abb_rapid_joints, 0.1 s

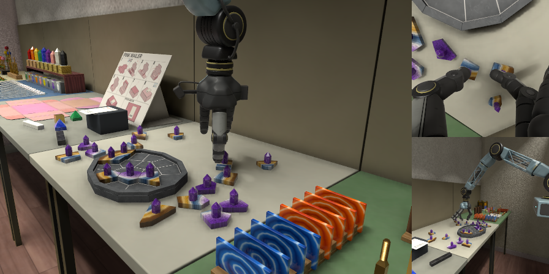R joints 15 55 7 89 -6 36 -55, 796 -126 922, 2 3 -100, 66 75 4, 35, tips 0 -30 176, 30 120 161, 0 28 178, -30 122 159. Torso joints 646. Base. Camera 279 -646 1171, 65 70 -29, 74 -68 1
MoveAbsJ [15.2,54.7,7.0,88.6,-6.0,36.4,-55.0], vmax, fine, tool0;
g_MoveTo 35.1;
Set_thumb [0.0,-30.3,175.5];
Set_index [30.3,120.3,160.9];
Set_middle [0.0,28.1,177.6];
Set_ring [-30.3,122.2,159.3];
Set_torso [646.2];
Set_base [0.0,0.0,0.0];

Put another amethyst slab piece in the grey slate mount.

MoveAbsJ [14.4,59.9,5.7,76.2,-4.3,42.7,-51.1], vmax, fine, tool0;
Set_thumb [0.0,-29.6,175.4];
Set_index [30.3,124.2,156.9];
Set_middle [0.0,28.6,177.4];
Set_ring [-30.3,125.7,155.8];
Set_base [0.1,0.0,0.0];
